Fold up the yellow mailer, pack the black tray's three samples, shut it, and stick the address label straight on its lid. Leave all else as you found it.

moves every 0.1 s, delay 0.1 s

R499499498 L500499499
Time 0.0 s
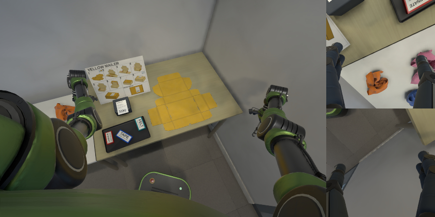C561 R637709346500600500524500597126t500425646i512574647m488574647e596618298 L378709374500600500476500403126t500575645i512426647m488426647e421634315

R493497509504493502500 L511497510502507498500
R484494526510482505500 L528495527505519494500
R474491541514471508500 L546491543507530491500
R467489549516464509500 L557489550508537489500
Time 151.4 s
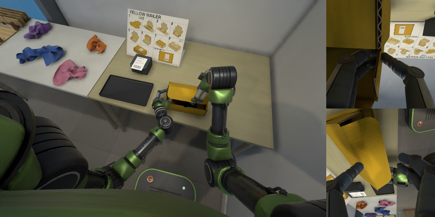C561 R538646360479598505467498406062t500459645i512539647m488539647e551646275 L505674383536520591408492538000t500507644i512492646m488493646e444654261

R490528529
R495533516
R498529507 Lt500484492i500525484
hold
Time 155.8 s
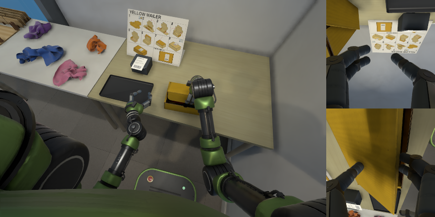C561 R535669372491597521478518404063t500460646i512540647m488540647e550650265 L472667373536521591408493538038t500529646i512473647m488473647e435649236

R498515491505498499500 L487489529495489471500
R498513492496499501500 L486491531493488469500
R498510493486499503500 L485493532493489468500
R498509494479500505500m500500501 L484495532492489468500
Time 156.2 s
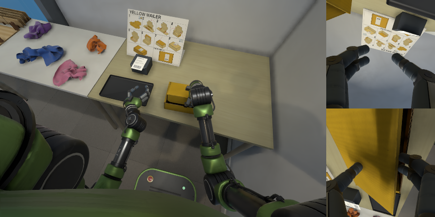C561 R535672371492596527480525405064t500458645i512539647m488539646e550652259 L468664382531516594406522527040t500529646i512472647m488472647e440651243

R499508496475500505500t500504501 L484497533491490468500
R499510497475500505500t500503501m500498501 L484499533491491468500
R499513498476499505500t500507500i500495500m500495500 L484501533491492468500
R499511498481499504500t500511499i500493499m500492499 L484504532490493468500
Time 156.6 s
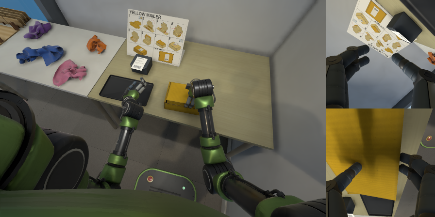C561 R534675369487599503479500402066t500456645i512539646m488539647e550648271 L462663393525515596420559512040t500529646i512472647m488472647e445654255

Rt500503500i500501500m500501499 L484506532490494468500
R500504497m500503500 L484508533489495468500
Rt500498501 L483511533489496468500
L483513533488497468500
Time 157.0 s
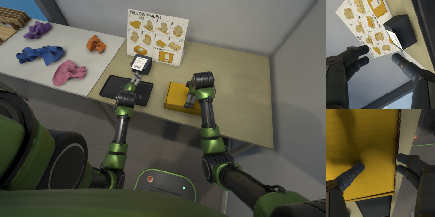C561 R534676369484598491480488403059t500461645i512537646m488537646e550646275 L458665402524516596441581501040t500529646i512472647m488472647e447654263

Rt500499501m500501500 L483516533488497468500
L484518533487498468500
L484520532487499469500
L487515525489499476500
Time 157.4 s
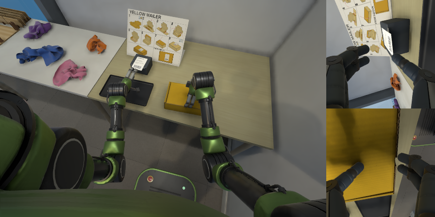C561 R534676369484598491480488403061t500461645i512538646m488539647e550646275 L453670413527520594472595488040t500529646i512472647m488472647e447653277

Rt500498501 L492508515493500485500
hold
hold
hold
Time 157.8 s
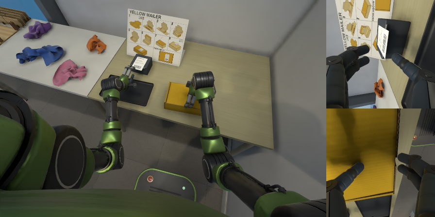C561 R534676369484598491480488403061t500461645i512538646m488539647e550646275 L450674419531522592493597479040t500529646i512472647m488472647e445652286

Rt500498501
R500505497 L501500500t500497500i500503500m500502500
R500494498498500501500 L503505507t500495500i500505500m500505500
R502481499498501502500 L506511517t500495500i500505500
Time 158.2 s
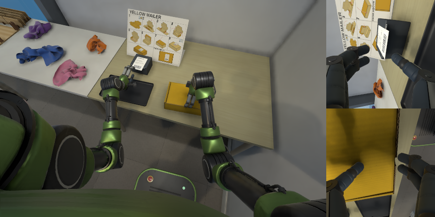C561 R534676368484598491480488403062t500459646i512538646m488539647e550646275 L450675420531523592493597479036t500527646i512474647m488474647e444651286

R510473508499501509500 L509514525500499500500t500495500i500505500m500505500
R521470519500502518500t500501500 L510513529t500495500i500505500m500505500
R531476527501502525500 L510511528t500495500i500505500m500505500
R538481532502503530500t500501499 L510508527t500495500i500505500m500505500
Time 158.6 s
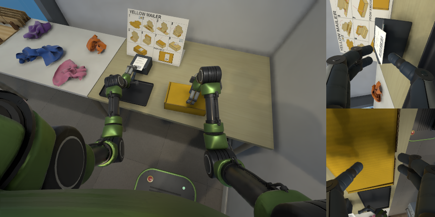C561 R538669372470595491480484403063t500459646i512538646m488539647e553644280 L452679428531523593493597478024t500521645i512480647m488480647e445649293

R540485534503503531500 L508505521t500495500i500505500m500505500
R541487535503504532500 Lt500495500i500505500m500505500
R540487535503504532500 Lt500495500i500505500m500505500
R539488534503504531500 Lt500495500i500505500m500505500
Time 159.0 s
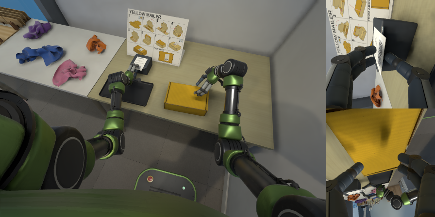C561 R548665382444582493483481403062t500460645i512538646m488539647e561640285 L454681433530523593493597478014t500516646i512485647m488485647e444647298

R530490525503503524500 Lt500495500i500505500m500505500
R519494515 Lt500495500i500505500m500505500
Lt500495500i500506500m500505500
Lt500495500i500506500m500505500
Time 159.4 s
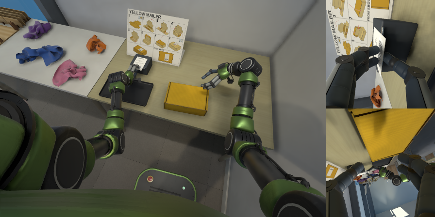C561 R556662390425566497485479403062t500460645i512538646m488539647e570635292 L454681433530523593493597478002t500510646i512490647m488490647e444647299

Lt500499500i500501500m500501500
Lt500495498i500504498m500504498
Lt500491495i500507496m500507496
Lt500487493i500510495m500510495
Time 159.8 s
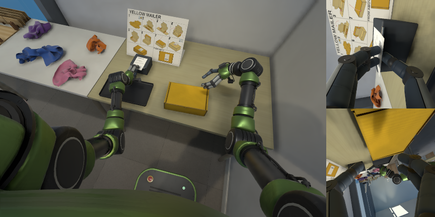C561 R557662390425566498485479403062t500460645i512538646m488539647e571634293 L454681433530523593493597478000t500508646i512492647m488492647e444647299

L500495499t500488494m500509496
L499490498i500510495m500510496
L498485495502500500500i500510496
L497481492504500499500
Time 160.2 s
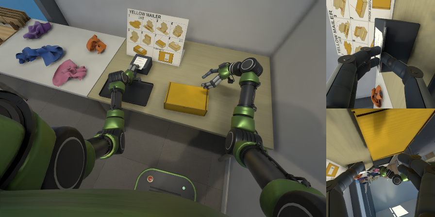C561 R557662390425566498485479403062t500460645i512538646m488539647e571634292 L454679433530523593493597478000t500506645i512493646m488493646e444647299

L497478489507500498500
L497476488509500497500
R500499499 L496476487510500497500
R500499499 L496476487510500497500
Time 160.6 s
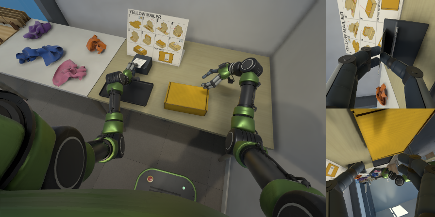C561 R557662390425566498485479403062t500460645i512538646m488539647e571634293 L453673430531516594495599485000t500506644i512493646m488493646e444649295

L497482489508500498500
L498488493
hold
hold
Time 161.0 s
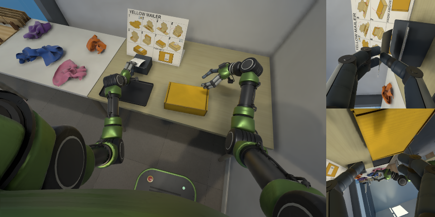C561 R557662390425566498485479403062t500460645i512538646m488539647e571634293 L452667428531508595497600493000t500506644i512493646m488493646e444650290

hold
Rt500503500i500498500m500497500 L514498485
Rt500511500i500489500m500489500 L529497471499499500500
Rt500512500i500488500m500488500 L544496455498498500500
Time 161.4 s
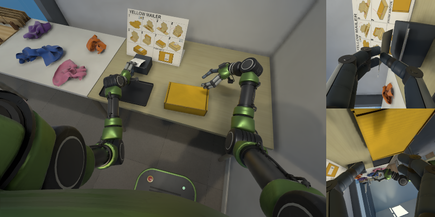C561 R557662390425566497485479403060t500461645i512538646m488538647e571634292 L454667426531507595497600493000t500506644i512493646m488493646e444651289

Rt500512500i500488500m500488500 L553495446497497500500
Rt500512500i500488500m500488500 L558494442497497501500
Rt500512500i500488500m500488500 L560494440497497501500
Rt500512500i500488500m500488500 L560494439497497501500
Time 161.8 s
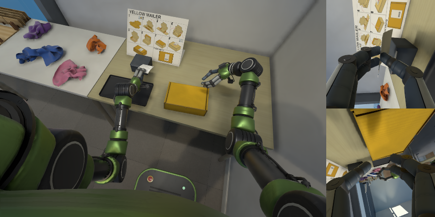C561 R557662390425566497485479403030t500476645i512523647m488523647e571634293 L470666410528511595497599490000t500506644i512493646m488493646e447653275

Rt500503499i500498499m500497499 L560494439497497501500
Rt500502500i500498500m500497500 L560495440497497501500
R498500500t500502499i500498499m500497499 L560495442497497501500
R489506503500501500500t500508498i500494499m500493499 L560496447497498500500
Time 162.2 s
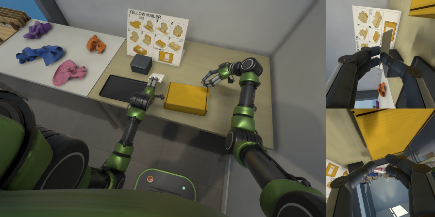C561 R557662390425566497485479403016t500483645i512516646m488516647e571634293 L489665391524515596496599486000t500506644i512493646m488493646e446654262

R481512506t500500501i500501500m500499500 L561496454497498500500
R481513506t500503499i500497499m500497499 L562498463496499501500
Rt500498501i500500501m500501501 L563499471496499501500
Rt500502499i500498500m500498500 L563500478495500501500
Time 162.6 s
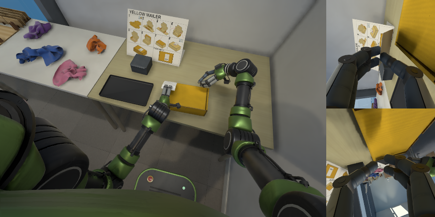C561 R552665392425566498484479404009t500487644i512514646m488512646e569634293 L508664378521519596496598482000t500506644i512493646m488493646e444654260

Rt500505498i500496499m500496499 L562501483495500501500
Rt500498501i500501500m500501500 L561501486495501501500
Rt500498502i500501501 L556501487496500501500
Rt500497502 L540500491
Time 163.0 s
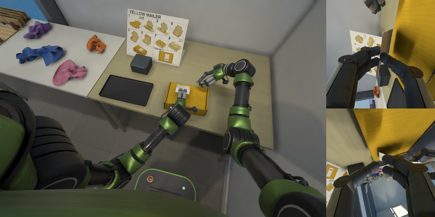C561 R551665393425566498484479404006t500488644i512512645m488511646e568634293 L527664372521524595495597477000t500506644i512493646m488493646e451654268

L522500494498500500500
hold
hold
hold
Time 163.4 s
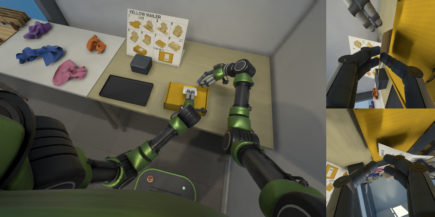C561 R551665393425566498484479404010t500486646i512513647m488513646e568634293 L534665370520526594495597475000t500506644i512493646m488493646e457653271

hold
hold
hold
R499498499
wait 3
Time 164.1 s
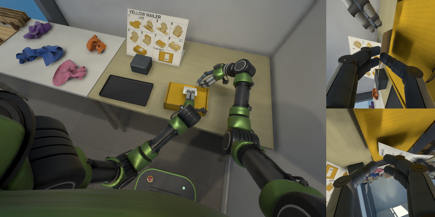C561 R551665392425566498484479404010t500486646i512513647m488513646e568634293 L534665370521526594495597475000t500506644i512493646m488493646e457653272

R489503501 L500504501499500501500
R479506503 L499508502497500501500
R470510504500501500500 L499510502494500502500
R468511504501501500500 L499510500490500502500
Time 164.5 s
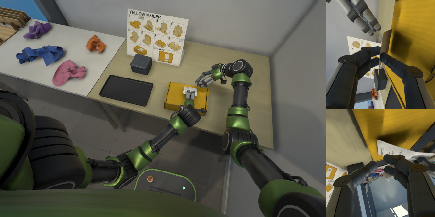C561 R546667393425566498484479404010t500486646i512513647m488513646e566635293 L534667371520528594493596472000t500506644i512493646m488493646e457653272

R472513502503501499500 L499508498487500503500
R479515500506500498500 L499508497486500503500
R486516497508500498500 L499508496486500503500
R492517496509500497500 L499508496486500503500
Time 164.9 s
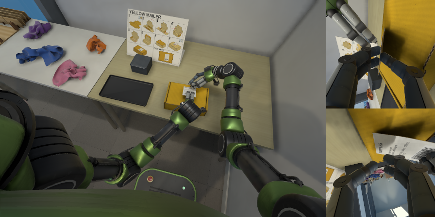C561 R540671394425567501483482403010t500486646i512513647m488513646e564636292 L534670370519540590491592461000t500506644i512493646m488493646e460653274

R496515496 L499505497490500502500
R498513497 L499503498
R499508499
hold
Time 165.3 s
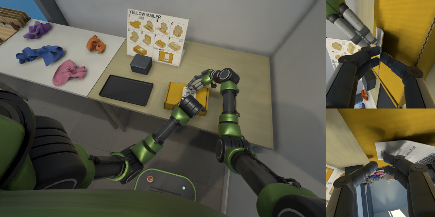C561 R538676394427568505483489402010t500486646i512513647m488513646e562639288 L534672370518550585489587452000t500506644i512493646m488493646e462652277

Lt500491496i500510495m500510495
hold
hold
Ri500499500 L500499498497500501500t500495498i500505498m500505498
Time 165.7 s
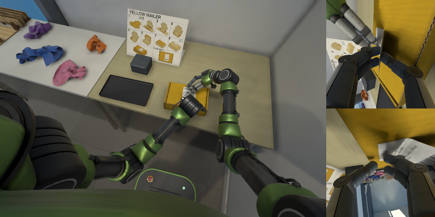C561 R538676394427568505483489402010t500486646i512514647m488513646e562639288 L534672370518550585489587452000t500506645i512494646m488494646e462652277

R499502499 L500498497494500501500t500499500i500500501m500500501
L500498497492500502500t500501500i500498500m500498500
L499498496491500502500t500503500i500497500m500497500
L499498496t500504499i500496499m500496499
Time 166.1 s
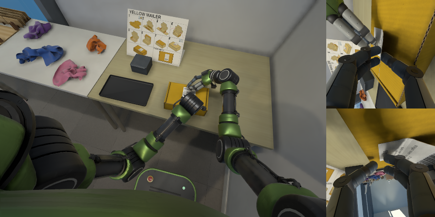C561 R538676394427568505483489402010t500486646i512514647m488513646e562639288 L534672369518555582488584447000t500508645i512492647m488492646e464651279

Ri500498500 L499498496t500506499i500493500m500494500
Lt500506499m500495500
R499503498 L499499496t500505500m500496501
Ri500497500 Lt500503499
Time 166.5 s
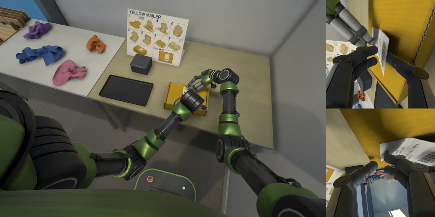C561 R538676394427568505483489402010t500486646i512514647m488513646e562639288 L534672369517558579487581443012t500516645i512486646m488487646e465651280

L499499497t500502500
L499499497m500499500
Lt500499500
L499499497
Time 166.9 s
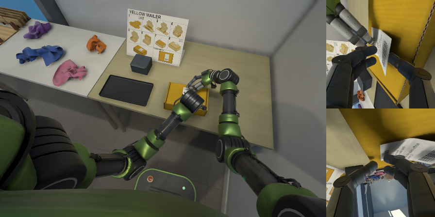C561 R538676394427568505483489402010t500486646i512514647m488513646e562639288 L534672368517558579487581443017t500519646i512485647m488485647e465651280

Ri500497500 Lt500498499
Lt500498499
L499499497t500497499
Ri500497499
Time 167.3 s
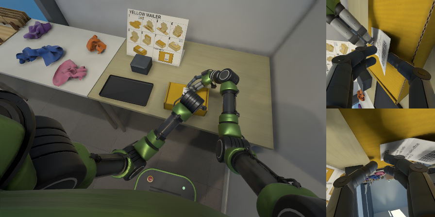C561 R538676394427568505483489402010t500486646i512514647m488513646e562639288 L534672368517558579487581443015t500518645i512485647m488485647e465651280

Lt500497500
L499499497
Ri500496499
hold
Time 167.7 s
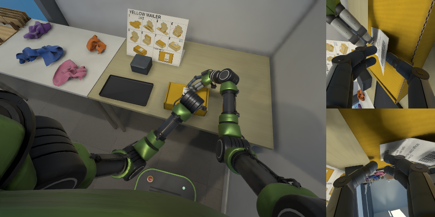C561 R538676394427568505483489402010t500486646i512513646m488513646e562639288 L534672368517558579487581443013t500516646i512485647m488485647e465651280

hold
L499500498
hold
L499499498
L499499498t500500499
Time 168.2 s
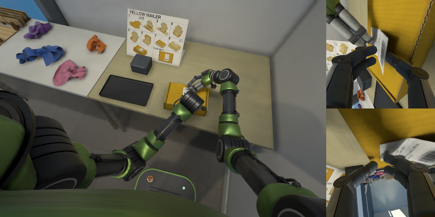C561 R538676394427568505483489402010t500486646i512513646m488513646e562639288 L534672368517558579487581443013t500515646i512485647m488485647e464651280

hold
hold
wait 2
L499499498
Ri500496500 L499499497
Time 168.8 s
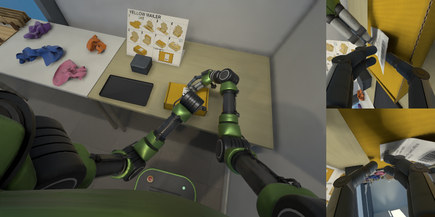C561 R538676394427568505483489402010t500486646i512513646m488513646e562639288 L534672367517558579487581443014t500516645i512485647m488485647e464651279

hold
hold
Ri500495499
Lt500499500
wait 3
L500499498
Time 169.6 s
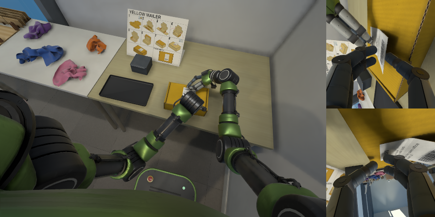C561 R538676394427568505483489402010t500486646i512513647m488513646e562639288 L534672367517558579487581443014t500516645i512485647m488485647e464651279

hold
hold
L499499498
L499500499t500501500
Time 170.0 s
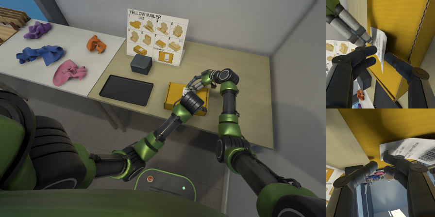C561 R538676394427568505483489402010t500486646i512513647m488513646e562639289 L534671367517558579487581443013t500515645i512485647m488485647e464651279

L499500499
hold
hold
L498499491501500499500t500504500i500495500m500496500
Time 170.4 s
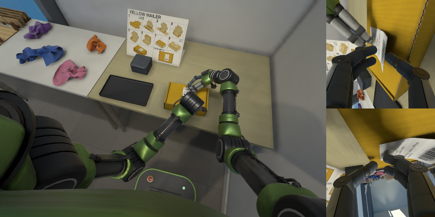C561 R538676394427568505483489402010t500486646i512513647m488513646e562639289 L534672367517559579487581443014t500516645i512485647m488485647e464651279

L496498483502500499500t500508500i500492500m500492500
Ri500496498 L494497475504500499500
L491496476505499499500
L484493496505495498500
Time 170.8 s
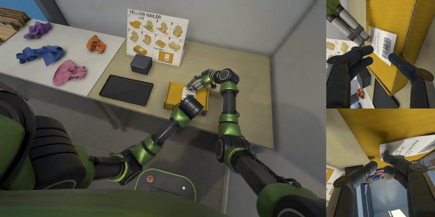C561 R538676394427568505483489402010t500486646i512513646m488513646e562639289 L533671362518556581488583445028t500523645i512478647m488478647e462652276

R500502498 L475490519505491497500
R499502493i500496499 L467488537504488496500
R498502487 L462487544505487496500
R497503482i500497500 L459486545505487495500
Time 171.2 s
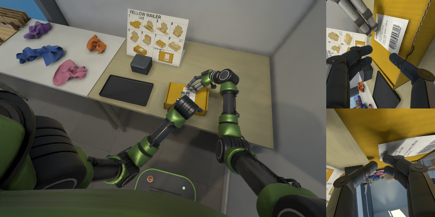C561 R538676393427568505483489402009t500486646i512511645m488513646e562639288 L525668367512552585495585448030t500524645i512477647m488477647e458653274

R496502478i500500501 L456485544506487496500
R496502477500499500500i500504502 L454485542506487496500
R496502477i500507503 L452485541506486496500
R496502477i500508504 L451486539505486497500
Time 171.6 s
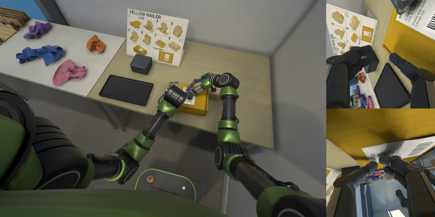C561 R537676386427568506483490402006t500486646i512506644m488513646e561643281 L510663382501546589507588454030t500524645i512477647m488477647e457653278

R496502477i500509504 L450486537506486497500
R496503477i500509504 L448486534506487497500
R496503476i500511504 L447485532506487497500
R495504476i500512504 L445485530506487497500
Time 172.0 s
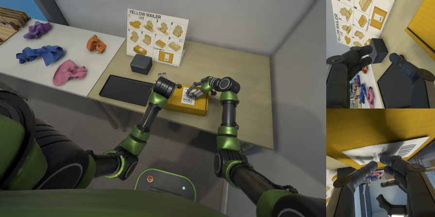C561 R536676381427568506483490402007t500486646i512507645m488513646e560646276 L496659392491542590515590460030t500524645i512477647m488477647e457652280

R495503476i500512504 L444485528506487498500
R495503477i500510503 L443485526506487498500
R496503478i500509503 L446485523506488499500
R497503483 L460489516504491499500
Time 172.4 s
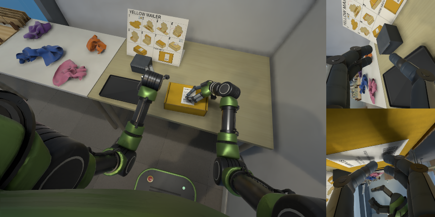C561 R535676374427568505483490402010t500486646i512514647m488513646e559649269 L476654403478536591524592469030t500524645i512477647m488477647e455652283

hold
Ri500506503 L490497503
hold
Ri500506502
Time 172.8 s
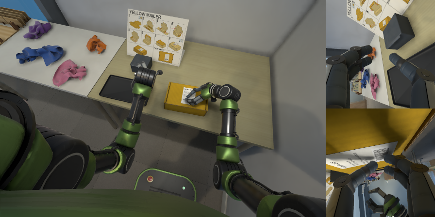C561 R535676372427568505483490402010t500486646i512514647m488513646e559649267 L470653405475534590525593472030t500524645i512477647m488477647e454652285

Ri500506502
R499500497t500496500i500510502m500504501 Lt500504500i500495500m500496500
R501490497t500487500i500520501m500513501 Lt500512500i500487500m500487500
R506477496t500483500i500525500m500517500 Lt500514500i500485500m500485500
R520469491i500517498 Li500489500
